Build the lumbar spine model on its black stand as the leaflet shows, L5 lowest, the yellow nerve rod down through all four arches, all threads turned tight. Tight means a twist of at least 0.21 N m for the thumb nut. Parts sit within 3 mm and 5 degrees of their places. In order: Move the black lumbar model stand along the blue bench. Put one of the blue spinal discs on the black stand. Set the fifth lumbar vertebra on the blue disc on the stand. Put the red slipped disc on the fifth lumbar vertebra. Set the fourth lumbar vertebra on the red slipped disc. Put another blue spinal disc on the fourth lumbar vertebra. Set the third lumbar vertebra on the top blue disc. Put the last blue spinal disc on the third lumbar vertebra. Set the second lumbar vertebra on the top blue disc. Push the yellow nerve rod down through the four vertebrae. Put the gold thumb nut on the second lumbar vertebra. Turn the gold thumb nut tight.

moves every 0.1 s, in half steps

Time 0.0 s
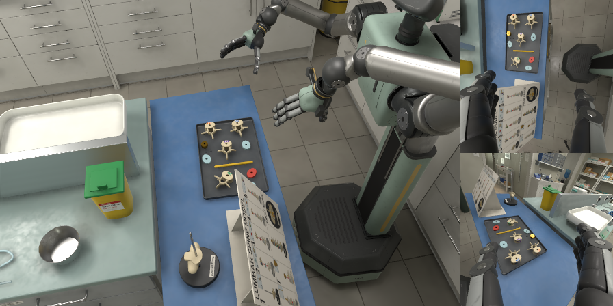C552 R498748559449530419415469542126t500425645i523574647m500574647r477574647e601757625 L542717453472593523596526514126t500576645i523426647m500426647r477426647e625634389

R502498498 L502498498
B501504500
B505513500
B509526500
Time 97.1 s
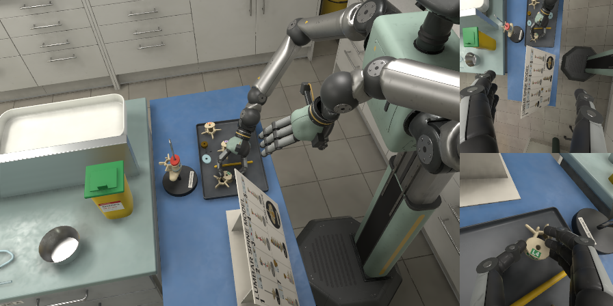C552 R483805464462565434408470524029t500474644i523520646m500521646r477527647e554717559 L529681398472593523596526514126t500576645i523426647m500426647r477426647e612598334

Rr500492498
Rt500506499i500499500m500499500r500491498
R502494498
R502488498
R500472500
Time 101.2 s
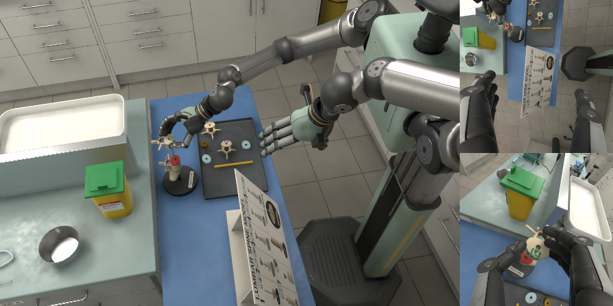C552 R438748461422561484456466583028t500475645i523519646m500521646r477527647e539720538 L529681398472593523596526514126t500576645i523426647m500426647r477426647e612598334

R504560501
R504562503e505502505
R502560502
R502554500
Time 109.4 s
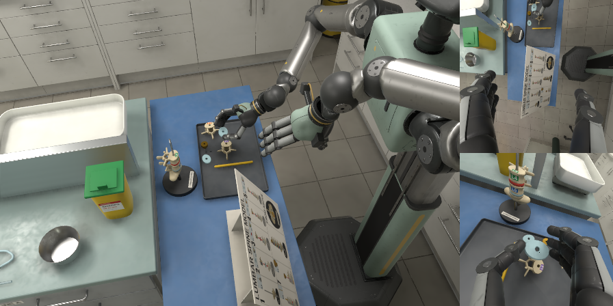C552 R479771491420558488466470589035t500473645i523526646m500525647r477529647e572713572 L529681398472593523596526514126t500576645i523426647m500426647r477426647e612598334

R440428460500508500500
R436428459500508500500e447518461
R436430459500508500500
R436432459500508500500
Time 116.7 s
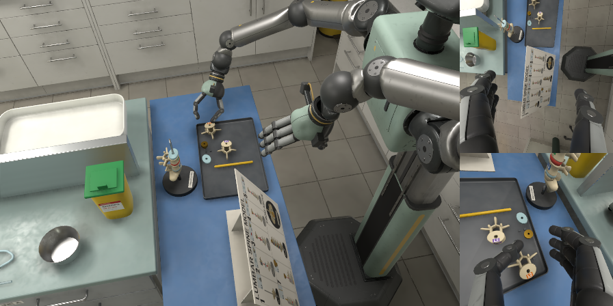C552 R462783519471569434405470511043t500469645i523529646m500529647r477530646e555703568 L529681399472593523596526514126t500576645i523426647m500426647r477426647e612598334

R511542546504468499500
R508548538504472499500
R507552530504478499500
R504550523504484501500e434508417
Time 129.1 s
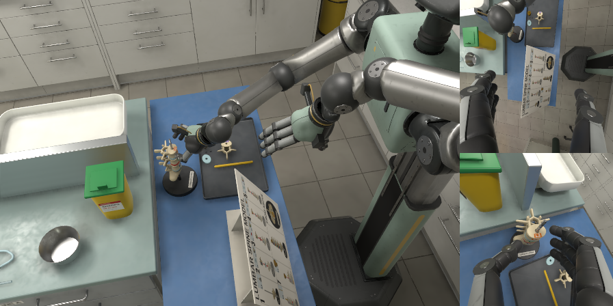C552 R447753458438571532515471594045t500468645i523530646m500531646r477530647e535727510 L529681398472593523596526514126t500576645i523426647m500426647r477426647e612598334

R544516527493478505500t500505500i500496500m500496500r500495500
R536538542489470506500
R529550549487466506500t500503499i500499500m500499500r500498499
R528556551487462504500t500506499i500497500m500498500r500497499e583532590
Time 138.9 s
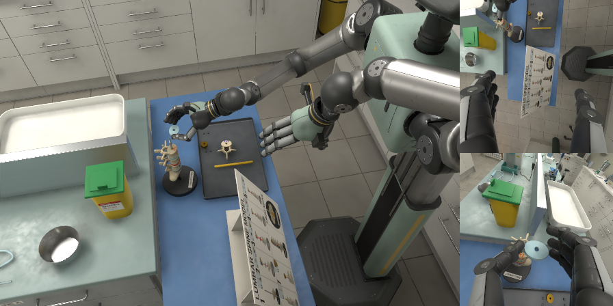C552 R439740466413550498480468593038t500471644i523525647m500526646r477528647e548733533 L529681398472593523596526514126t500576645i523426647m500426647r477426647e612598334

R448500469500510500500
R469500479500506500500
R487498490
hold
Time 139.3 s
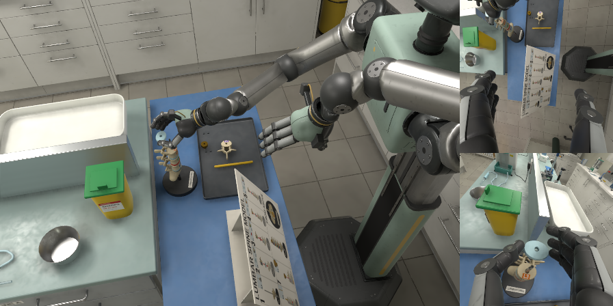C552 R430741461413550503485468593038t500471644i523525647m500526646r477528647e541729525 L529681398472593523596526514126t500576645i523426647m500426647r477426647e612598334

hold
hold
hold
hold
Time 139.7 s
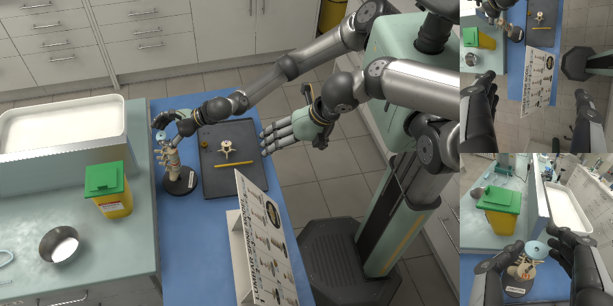C552 R431741461413549503485468593038t500471644i523525647m500526646r477528647e541729525 L529681398472593523596526514126t500576645i523426647m500426647r477426647e612598334

R502500502
hold
hold
hold
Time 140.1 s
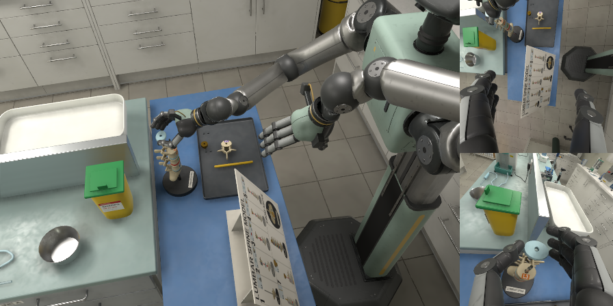C552 R431741462413549503485468593038t500471644i523525647m500526646r477528647e541730525 L529681398472593523596526514126t500576645i523426647m500426647r477426647e612598334

R510500502
R516500501
R524500500e500494514
R530502501e501492518
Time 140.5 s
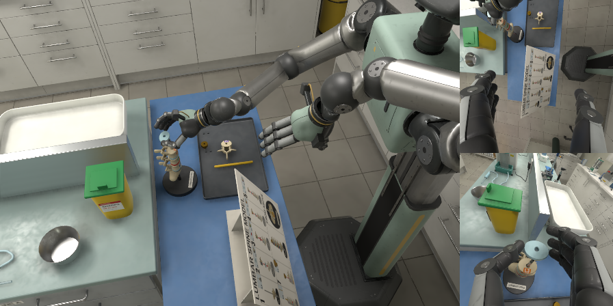C552 R434741461413549503485468593038t500471644i523525647m500526646r477528647e542729527 L529681398472593523596526514126t500576645i523426647m500426647r477426647e612598334

R526506500e502496512
R518512501500502500500e503500505
R510516500
R504522501
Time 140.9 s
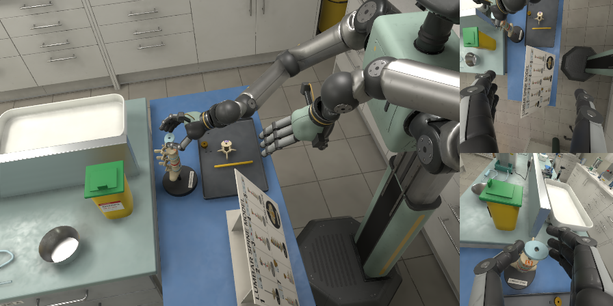C552 R437745461413549504486468594038t500471644i523525647m500526646r477528647e542728529 L529681398472593523596526514126t500576645i523426647m500426647r477426647e612598334

R502536500
R504544501
R504544501
R502536500
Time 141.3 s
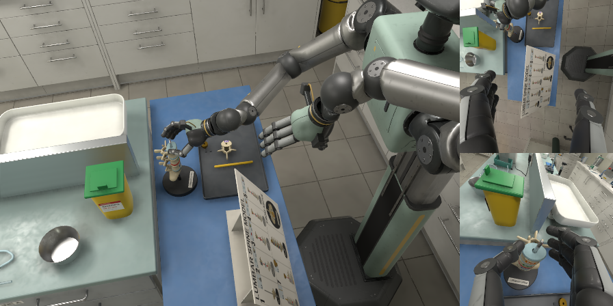C552 R437754461413549504486468594037t500471644i523525647m500526646r477528647e544730529 L529681398472593523596526514126t500576645i523426647m500426647r477426647e612598334

R502524500
R504512501r500499500
R504504503t500499501i500498500m500498500
Rm500497500r500499500
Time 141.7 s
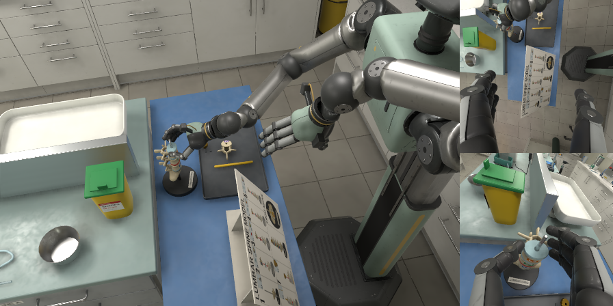C552 R437756461413549504486468594037t500471645i523524646m500526646r477528647e544731528 L529681398472593523596526514126t500576645i523426647m500426647r477426647e612598334

Rt500501500i500499500m500499500
Rt500501499i500502500m500502500r500500499
Rt500500499m500503500r500501500
Ri500503500m500503500
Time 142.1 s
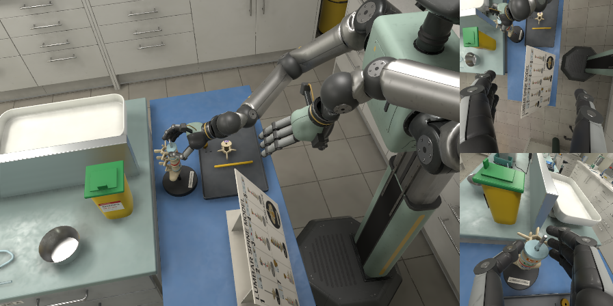C552 R437757461413549504486468594039t500470644i523525647m500527646r477529647e544731528 L529681398472593523596526514126t500576645i523426647m500426647r477426647e612598334

Rt500498500m500503500r500502500
Rt500496500i500504500m500504500r500503500
Rr500503500
Rt500498500i500505500m500503500
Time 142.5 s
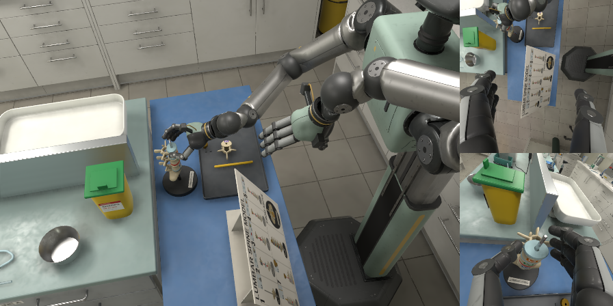C552 R437757461413549504486468594045t500467644i523529647m500530646r477531647e544731528 L529681398472593523596526514126t500576645i523426647m500426647r477426647e612598334

hold
R502498500t500499501
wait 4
R504496501
hold
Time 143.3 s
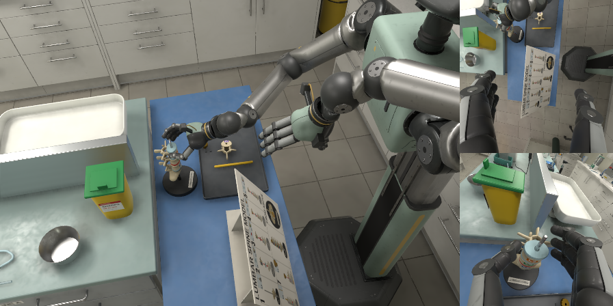C552 R437756461413549504486468594048t500466645i523532647m500532646r477532647e544731528 L529681398472593523596526514126t500576645i523426647m500426647r477426647e612598334

hold
hold
R508490501
R518480503
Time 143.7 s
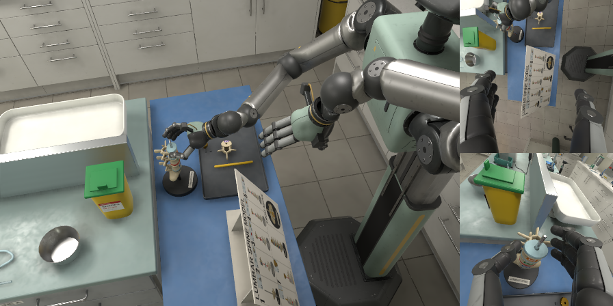C552 R438755461413549504486468594048t500466645i523532647m500532646r477532647e544731529 L529681398472593523596526514126t500576645i523426647m500426647r477426647e612598334

R536466504e498488524
R552458506500498500500e501484535
R560464516500492498500
R561478524501486496500t500502500i500498500m500499500r500498500
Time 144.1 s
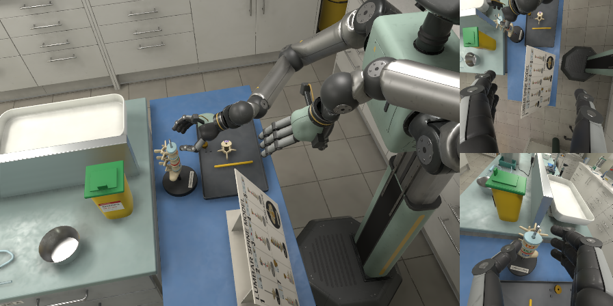C552 R449748463414550500481468593048t500466645i523532647m500532646r477532647e546728536 L529681398472593523596526514126t500576645i523426647m500426647r477426647e612598334

R552500532501478496500i500499500r500499500
R540516541501470494500e602550534
R537528548501466492500t500503500i500497500m500498500r500497500e602542530
R534530552503464492500i500499500m500499500r500499500e578520533
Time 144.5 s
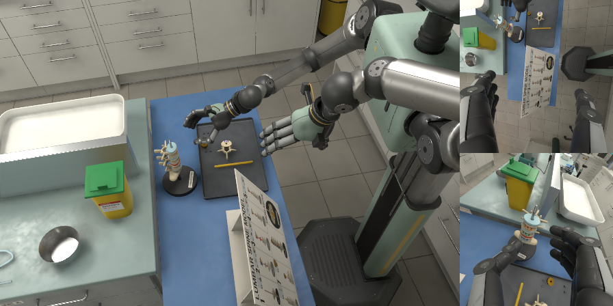C552 R458752472418554482460468586044t500468645i523530647m500530646r477530647e566737545 L529681398472593523596526514126t500576645i523426647m500426647r477426647e612598334

R535534550503464492500i500499500r500499500e554496543
R533534550503464492500
R533532548503464492500i500499500m500498500r500499500
R533534548506462491500
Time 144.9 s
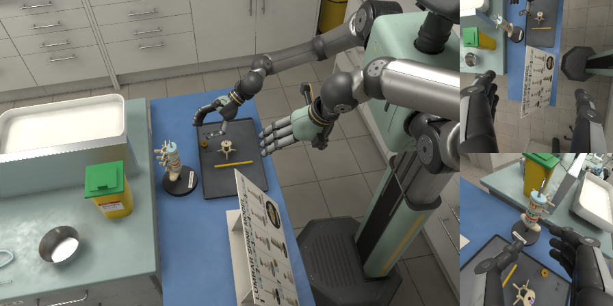C552 R465759482428559463437468570042t500470645i523529647m500529646r477529647e576733556 L529681398472593523596526514126t500576645i523426647m500426647r477426647e612598334

R531540545505462493500
R530544543505464493500
R528548541505464493500
R526550539505464495500
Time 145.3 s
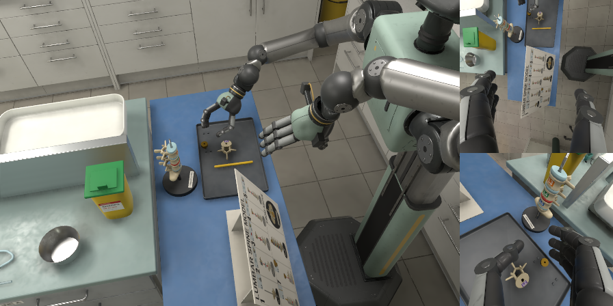C552 R472770491444564448419469549041t500470645i523529647m500528646r477529647e578725565 L529681399472593523596526514126t500576645i523426647m500426647r477426647e612598334

R526552539507464495500
R527552537507464495500
R525554534507464495500
R525554534507468497500
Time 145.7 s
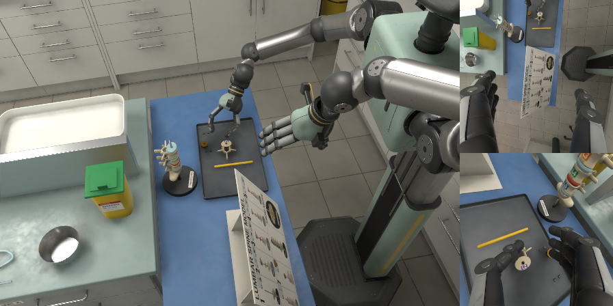C552 R477782499461569439408470524041t500470645i523529647m500528646r477529647e576721567 L529681399472593523596526514126t500576645i523426647m500426647r477426647e612598334

R522554528507474497500
R519556521507478497500
R514554514504484499500
R510552512502488500500
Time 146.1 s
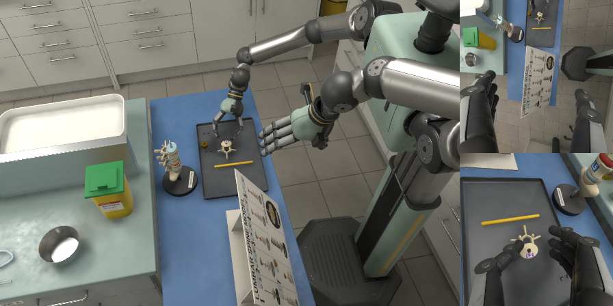C552 R481795503471571436405470509041t500470645i523529647m500528646r477529647e571721566 L529681399472593523596526514126t500576645i523426647m500426647r477426647e612598334

R509540507502492500500
R507526505
hold
hold
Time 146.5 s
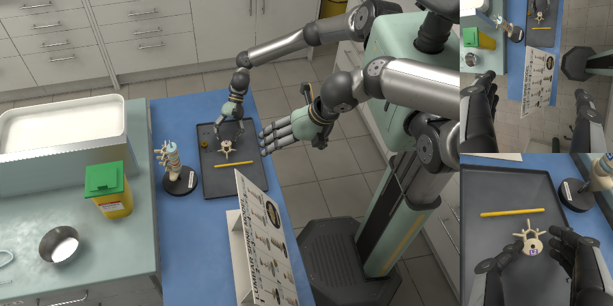C552 R481800504473572436405470506041t500470645i523529647m500528646r477529647e570723564 L529681399472593523596526514126t500576645i523426647m500426647r477426647e612598334

R502498498
hold
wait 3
R500498498
hold
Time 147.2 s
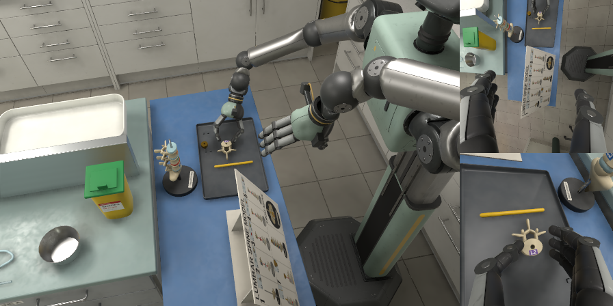C552 R481800504473572436405470507041t500470645i523529647m500528646r477529647e570723564 L529681399472593523596526514126t500576645i523426647m500426647r477426647e612598334

R502498498
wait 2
R503502496
R505506497
R505512495
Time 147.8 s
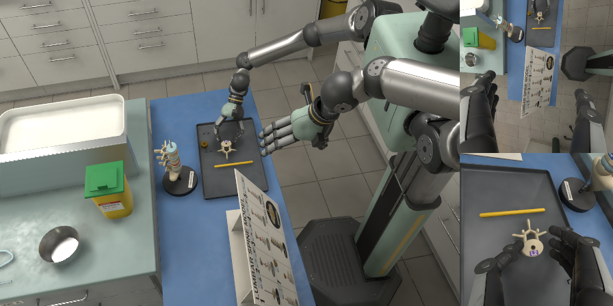C552 R481801504473572436405470507041t500470645i523529647m500528646r477529647e570723563 L529681399472593523596526514126t500576645i523426647m500426647r477426647e612598334

R503516492
R503516494
R503514496
R502510498
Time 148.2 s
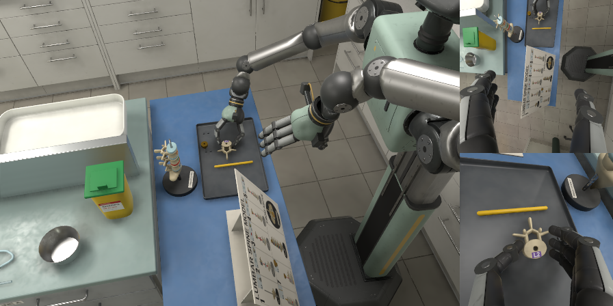C552 R482804503473572436405470507041t500470645i523529647m500528646r477529647e570725562 L529681399472593523596526514126t500576645i523426647m500426647r477426647e612598334

hold
hold
Rt500502500i500498500m500499500r500498500
Rt500506500i500495500m500495500r500495500
Ri500495500m500492500r500495500
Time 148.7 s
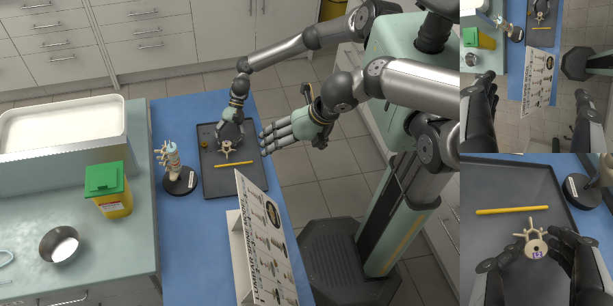C552 R482805503473572436405470507035t500473645i523526647m500526646r477526647e570725561 L529681399472593523596526514126t500576645i523426647m500426647r477426647e612598334

Rt500506500i500495500m500496500r500495500
Rt500506500i500495500m500496500r500495500
Rt500500499i500495500m500496500r500499500
Rt500503499i500500499m500499500r500498499
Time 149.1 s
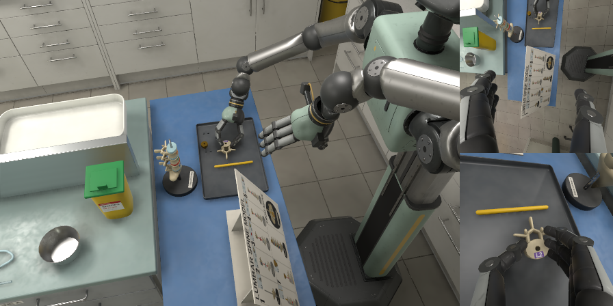C552 R482805503473572436405470507027t500475645i523520647m500520646r477525647e570725561 L529681399472593523596526514126t500576645i523426647m500426647r477426647e612598334

Rt500506498i500500499m500499499r500496498
Rt500509497i500499499m500499499r500494498
Rt500508498
hold
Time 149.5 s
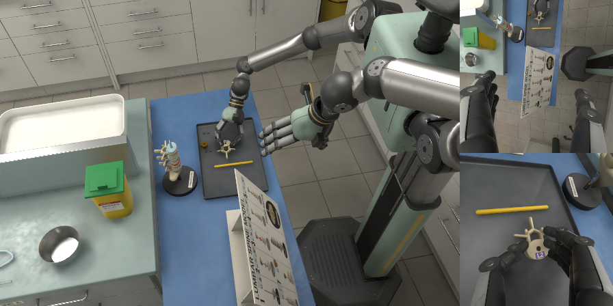C552 R482805503473572436405470507023t500478644i523520646m500519645r477525647e570725561 L529681399472593523596526514126t500576645i523426647m500426647r477426647e612598334

R502498498t500505499m500499500r500493499
Ri500499500r500492498
Rr500491498
R502494498
R502488498
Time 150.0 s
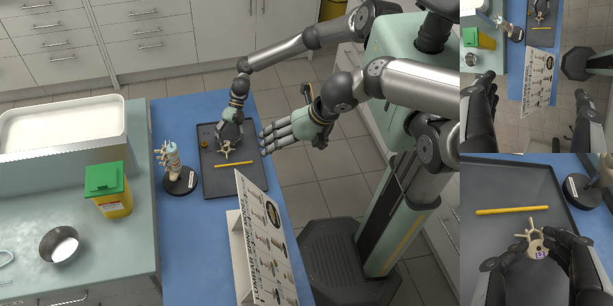C552 R482805503473572436405470507023t500478644i523519645m500519645r477525647e570725562 L529681399472593523596526514126t500576645i523426647m500426647r477426647e612598334

R502472500
R502458500500502500500
R500448500500508500500
R501448496500514500500
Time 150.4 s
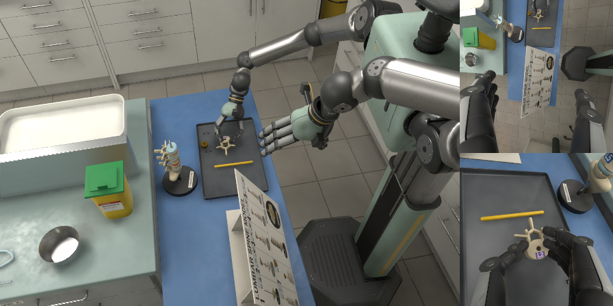C552 R482797503472572437405470509023t500478645i523519645m500519645r477525647e572722565 L529681399472593523596526514126t500576645i523426647m500426647r477426647e612598334

R497454493500524500500
R497464491500532500500
R497470493500536500500e534500514
R495472493500538500500e531500509
